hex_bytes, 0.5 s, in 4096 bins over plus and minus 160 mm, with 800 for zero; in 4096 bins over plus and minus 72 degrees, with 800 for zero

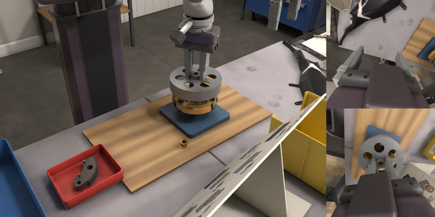R 76 450 746, 0 100 0, 91 0 -42, 27. L 346 404 961, 1 100 0, -73 1 -68, 94. Base. Camera 596, -1 60 80, 100 2 0

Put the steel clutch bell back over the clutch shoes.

8057FA8AE8038007F1FFF800800800800800800000800800800
